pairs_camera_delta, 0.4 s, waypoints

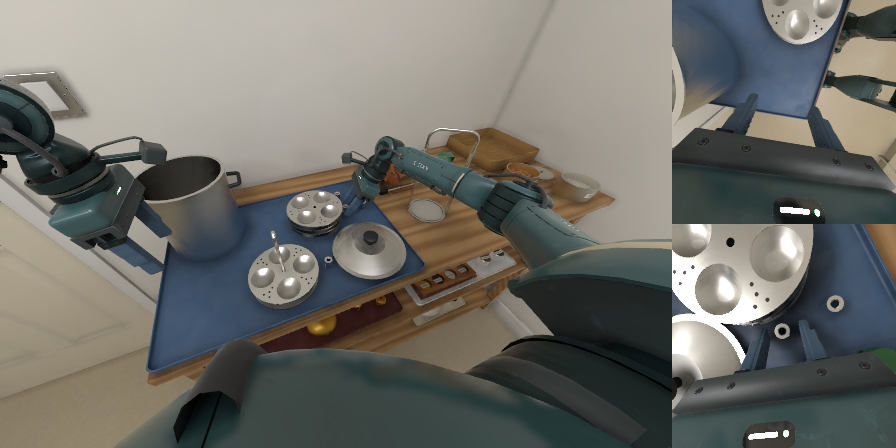R 35 -54 697, -50 65 57, -11 -70 71, 42. L -289 37 363, 13 67 73, 35 65 -67, 70. Base. Camera 480, 0 -71 -70

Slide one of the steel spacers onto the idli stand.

R: position x=+0 y=+0 z=+0 rotation rx=+0.0 ry=+0.2 rz=-0.4 grip=-40 | L: position x=+0 y=+0 z=+1 rotation rx=+0.0 ry=+0.3 rz=-0.3 | base forward=+0 left=+0 turn_left=+0.0
